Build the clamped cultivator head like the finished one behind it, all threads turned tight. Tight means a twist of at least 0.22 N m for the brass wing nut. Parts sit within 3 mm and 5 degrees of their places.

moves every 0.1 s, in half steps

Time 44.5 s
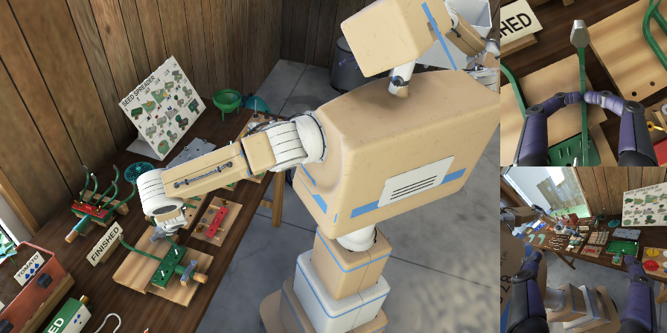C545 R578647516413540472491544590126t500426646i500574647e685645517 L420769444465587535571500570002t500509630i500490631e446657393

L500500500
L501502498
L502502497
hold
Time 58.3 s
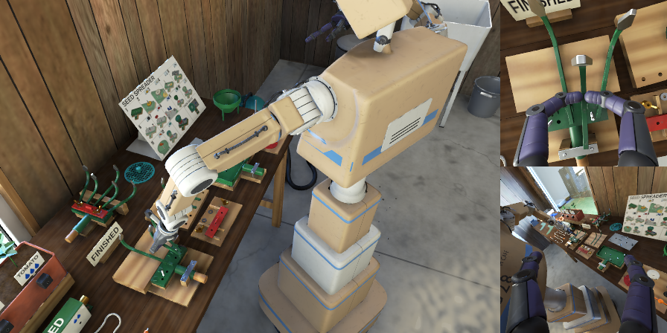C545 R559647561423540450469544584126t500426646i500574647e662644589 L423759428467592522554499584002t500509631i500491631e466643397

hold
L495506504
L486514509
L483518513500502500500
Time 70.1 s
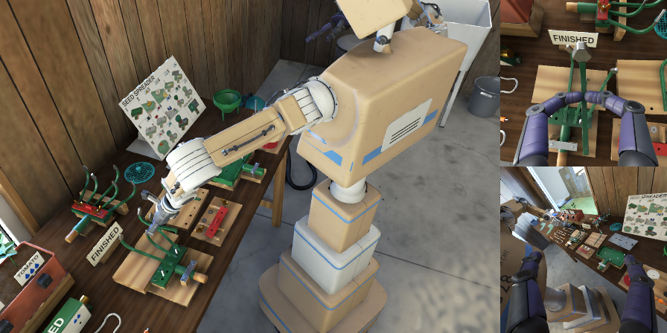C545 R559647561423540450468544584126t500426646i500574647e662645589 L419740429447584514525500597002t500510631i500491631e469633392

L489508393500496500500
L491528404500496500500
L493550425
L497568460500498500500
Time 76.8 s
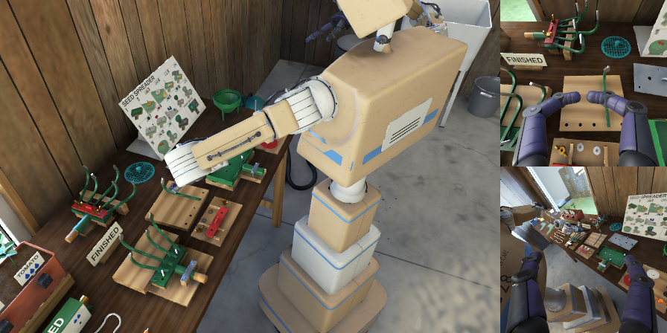C545 R559647561423540450469544584126t500426646i500574647e662644589 L430740480431569522530500595007t500512630i500488631e460656416

L520544584503502510500
L516564556
L510572527500502503500
L507564508
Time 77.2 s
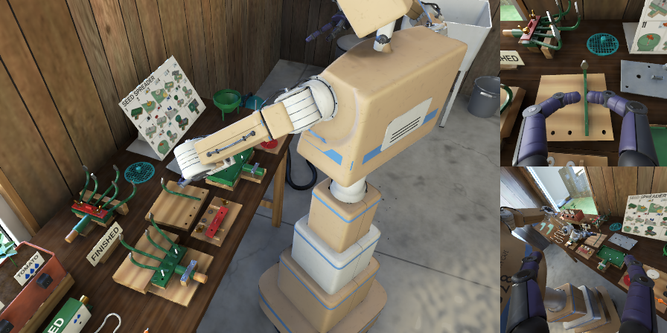C545 R559648561423540450469544584126t500426646i500574647e662644589 L433752493428566523531501595007t500512630i500488631e462667431

L504548501
L502528497
L502508497
hold
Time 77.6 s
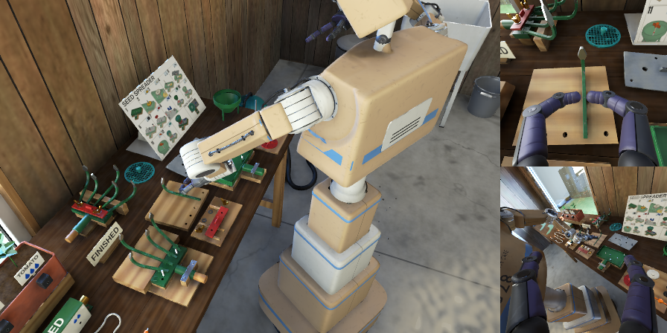C545 R559647561423540450469544584126t500426646i500574647e662644589 L433759493428566524532501595007t500512630i500488631e464671435

hold
L489512502
L478528506
L470540508
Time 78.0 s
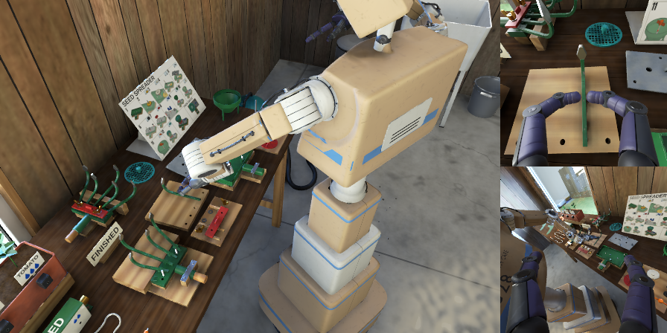C545 R559648561423540450469544584126t500426646i500574647e662644589 L430763494428565524532501595007t500512630i500488631e465672436

L468542506503500500500
L474542506
L484536505
L493530502
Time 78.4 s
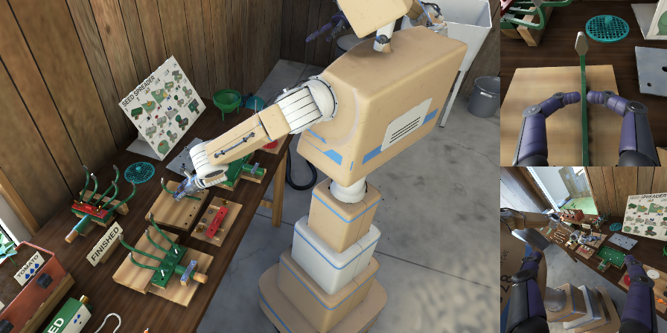C545 R559648561423540450469544584126t500426646i500574647e662644589 L425772496428565525532499595007t500512630i500488631e469678441

L497518500
L501508498
hold
L501498498
hold
Lt500495500i500505500
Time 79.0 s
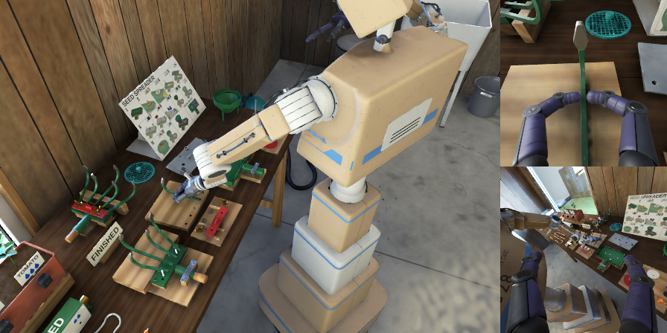C545 R559648561423540450468544584126t500426646i500574647e662644589 L425774496429565525532499595007t500512630i500488631e471680443

L500498497
L500498497497500500500i500505500
Lt500498498i500505497
Lt500492493i500515489
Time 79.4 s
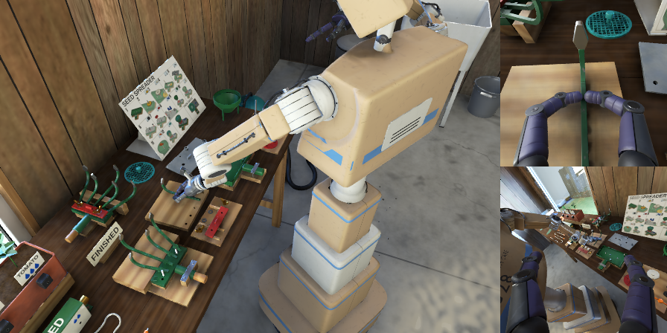C545 R559648561423540450468544584126t500426646i500574647e662644589 L425774496428566524532500595002t500509631i500491632e471680443

Lt500488491i500519486
Lt500492494i500514491
Lt500493495i500513492
hold
L501496498
L501492498
L501486498
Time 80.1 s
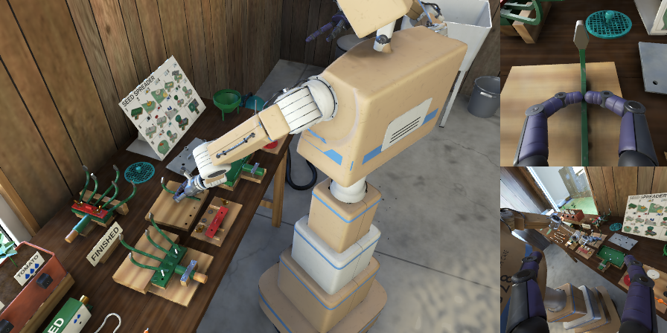C545 R559648561423540450468544584126t500426646i500574647e662644589 L425774496428566524532501595002t500510630i500491631e471680443

L501482498
L501478498
L501472498
L500468500t500491494i500515490
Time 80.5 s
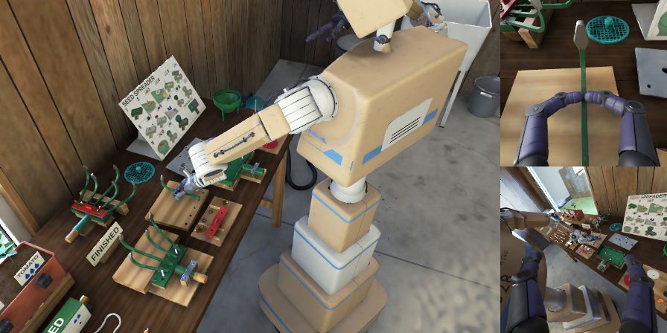C545 R559647561423540450468544584126t500426646i500574647e662644589 L425770496428566524532501595002t500510630i500491631e468677441

L500470500t500489492i500517487
L501480498t500488491i500520485
Lt500486490i500522483
Lt500485489i500524481
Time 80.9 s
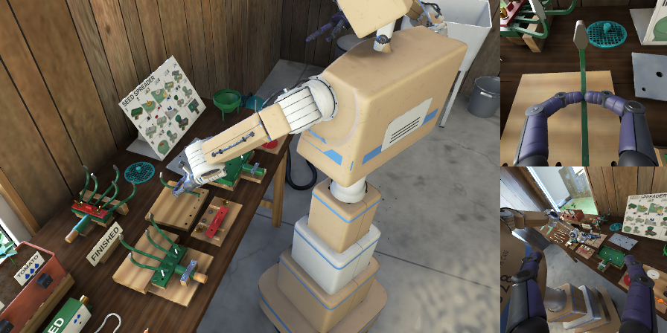C545 R559648561423540450468544584126t500426646i500574647e662644589 L425767496428566524532500595002t500510630i500491631e467675440

Lt500484488i500525480
Lt500483487i500526479
hold
L501498498
L500498497
hold
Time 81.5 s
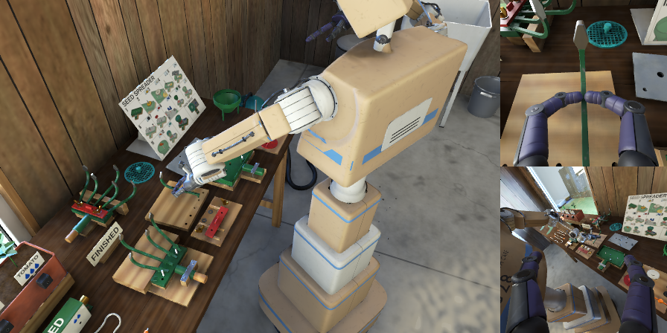C545 R559648561423540450468544584126t500426646i500574647e662644589 L424767496428566524532500595002t500509630i500491631e467675440

hold
hold
L503470500
L501440498
L500414497
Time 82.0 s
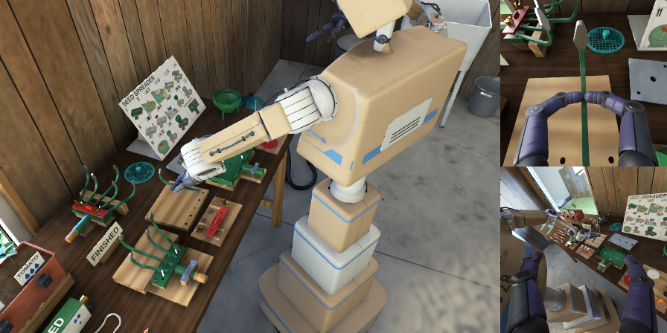C545 R559648561423540450468544584126t500426646i500574647e662644589 L425760496428566524532500595002t500509630i500491631e464672437

L500402493
L498402476500498500500
L494412454500494500500
L487440426500492500500
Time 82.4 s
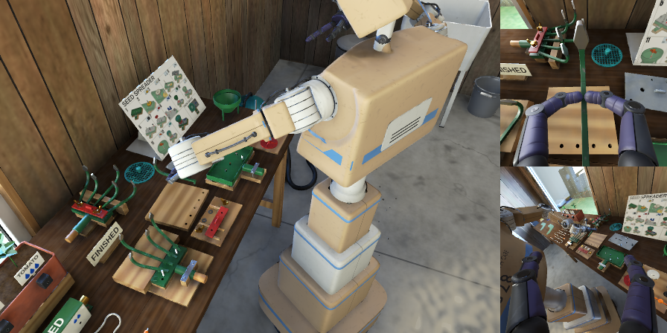C545 R559648561423540450468544584126t500426646i500574647e662644589 L424741489428566522530500596002t500509630i500491631e460661426

L485470402500490500500
L483490391500490500500
L483494391500490500500
L484496392501490498500
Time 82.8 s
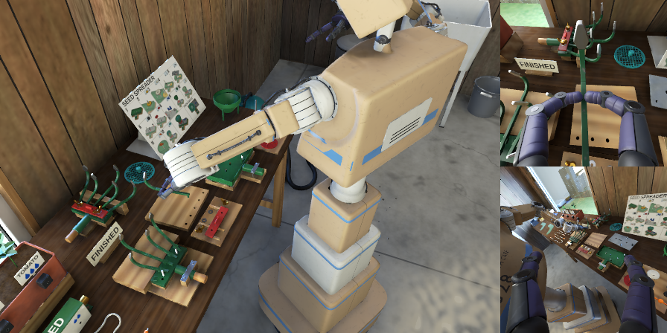C545 R559647561423540450468544584126t500426646i500574647e662644589 L420739468427566517523500597002t500509630i500491631e460652412

L484498389501490498500
L484498389498490499500
L483496391498488499500
L483494394500488500500
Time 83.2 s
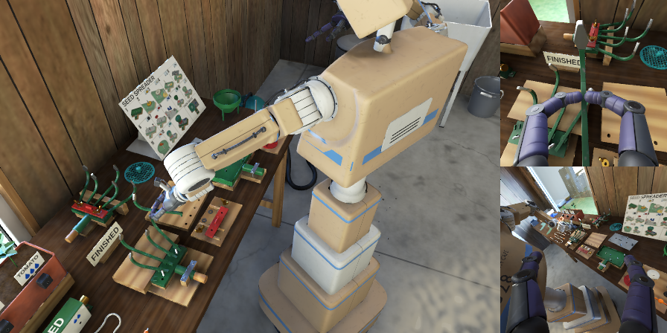C545 R559647561423540450468544584126t500426646i500574647e662644589 L416740445427567511515500599002t500509630i500491631e464645401

L484496389500488500500
L484496389500490500500
L484496389500490500500
L484496392500490500500
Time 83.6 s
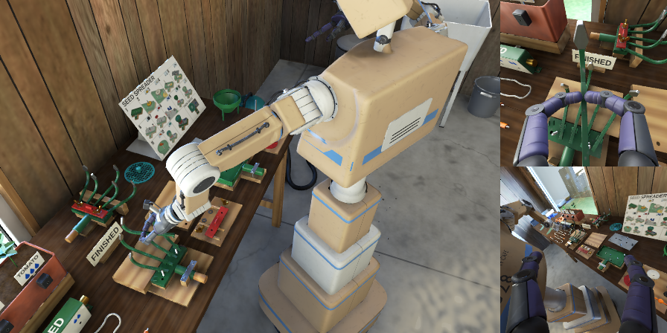C545 R559647561423540450468544584126t500426646i500574647e662644589 L412740422426568506508500600002t500509630i500491631e467639394

L486500393500490500500
L486518403500490500500
L490542419498492499500
L495562449
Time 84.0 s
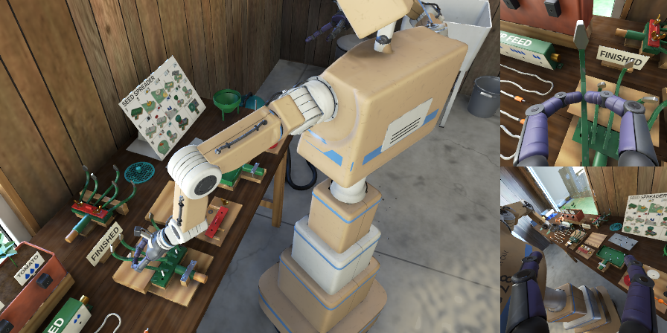C545 R559647561423540450469544584126t500426646i500574647e662644589 L409746403427568502502500600002t500509630i500491631e468640393

L499568477500498500500
L504562495
L506546499
L504524501
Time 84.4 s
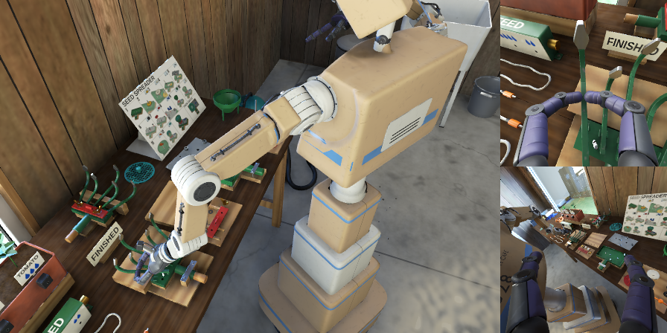C545 R559647561423540450469544584126t500426646i500574647e662644589 L409758401427568501501499600002t500509630i500491631e467653399

L504506501
hold
hold
L503496500
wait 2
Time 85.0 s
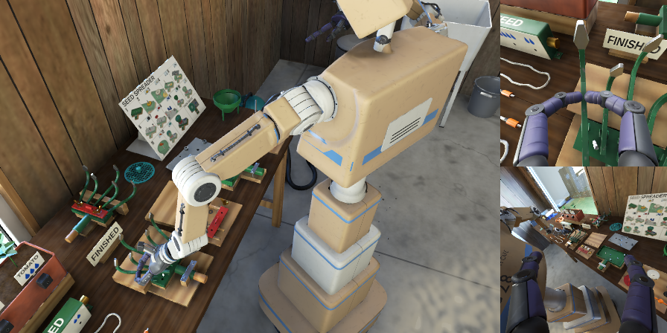C545 R559647561423540450469544584126t500426646i500574647e662644589 L409759402427568501501500600002t500509630i500491631e467654400

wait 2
L494504501
L484514501
L480520500501500498500
L480518500
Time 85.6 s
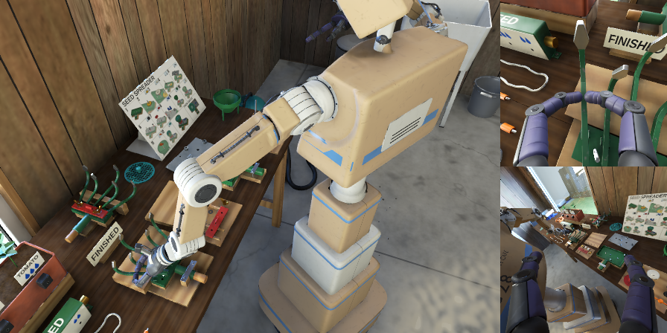C545 R559647561423540450469544584126t500426646i500574647e662644589 L406762402427568502501499600002t500509630i500491631e467658402

L483514500
L490508500
L497504500
L500502500
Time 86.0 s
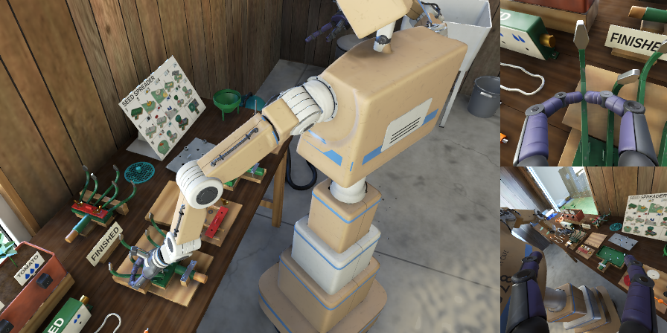C545 R559647561423540450469544584126t500426646i500574647e662644589 L403765402427569502501499600002t500509630i500491631e468661404

L500502500
L501502498
L504500498
L504500498
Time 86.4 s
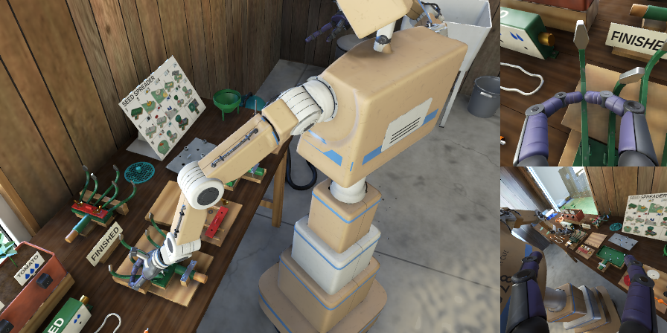C545 R559647561423540450469544584126t500426646i500574647e662644589 L402766402427569502501499600002t500509630i500491631e468663404

L506500499
L504502501
L503502502
L502502501
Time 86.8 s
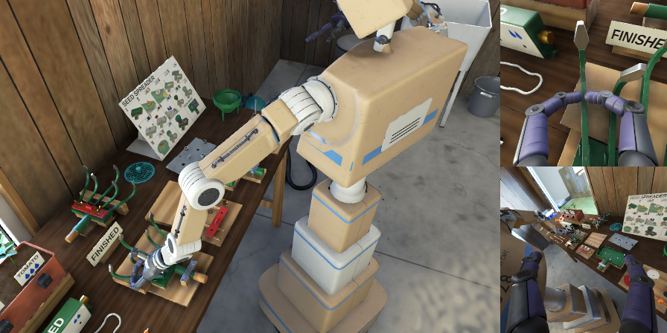C545 R559647561423540450469544584126t500426646i500574647e662644589 L403767402427569501501499600002t500509630i500491631e468664405

L501500498
L501500498
L503502500
hold
